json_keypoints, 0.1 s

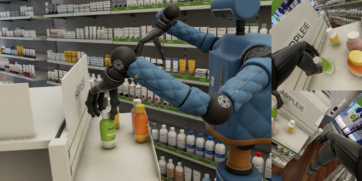R 415 -28 237, 0 0 -100, 100 0 0, 96, tips 17 -13 122, 29 106 123, 6 107 125, -18 107 121. L 589 346 120, 3 -3 -100, -70 71 -4, 40, tips 17 -20 123, 26 -75 124, 6 -77 124, -15 -75 121. Camera 503 1231 426, -1 -97 -26, -100 3 -5
{"right": {"points": [415.1, -27.6, 357.4, 356.8, -27.6, 237.5, 472.8, -27.6, 237.2], "thumb": [16.9, -12.7, 121.9], "index": [29.1, 106.0, 123.5], "middle": [5.6, 107.0, 124.6], "ring": [-18.0, 106.8, 121.1]}, "left": {"points": [585.8, 349.3, 239.4, 568.1, 366.8, 118.3, 610.2, 324.3, 120.8], "thumb": [17.1, -19.6, 123.2], "index": [26.1, -75.2, 124.4], "middle": [5.6, -76.8, 124.1], "ring": [-15.1, -75.5, 121.2]}}

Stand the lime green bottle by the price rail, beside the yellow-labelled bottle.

{"right": {"points": [415.0, -27.6, 357.3, 356.8, -27.5, 237.4, 472.8, -27.4, 237.2]}, "left": {"points": [585.7, 349.3, 239.9, 572.1, 362.8, 119.0, 606.2, 328.4, 121.1], "thumb": [17.2, -24.9, 122.7], "index": [26.1, -71.5, 124.4], "middle": [5.6, -74.0, 124.1], "ring": [-15.4, -75.4, 121.1]}}
